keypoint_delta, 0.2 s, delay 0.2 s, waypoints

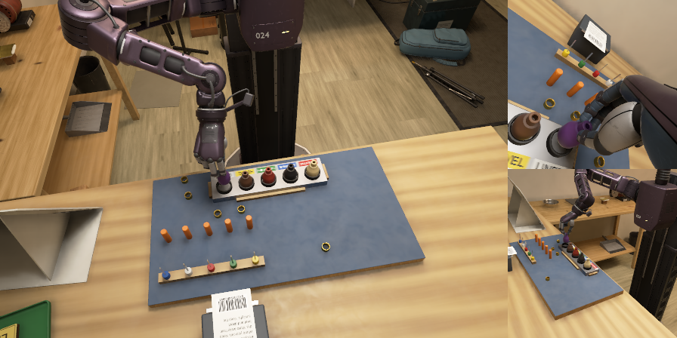R -110 596 439, 0 100 -3, -10 -3 -99, 6, tips 13 29 104, 20 49 105, 6 47 105, -8 34 50, -18 34 45. Base. Camera 719, -5 81 59, 100 6 0

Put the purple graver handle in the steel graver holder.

R499502500498501496499501508t501506498i500497499m500498499r500499501l500500500 B500500500
